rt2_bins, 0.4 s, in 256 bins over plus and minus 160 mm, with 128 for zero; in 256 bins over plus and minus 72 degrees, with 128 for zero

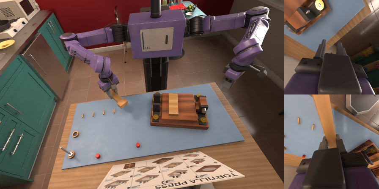R 438 -267 126, 0 0 -100, -69 72 0, 29. L 464 335 168, 0 0 -100, -65 76 0, 38. Base. Camera 950 -42 709, -65 -8 -76, -1 100 -9

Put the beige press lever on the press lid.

0 140 203 147 127 128 65 255 128 128 128 128 128 128 152 128 128 128
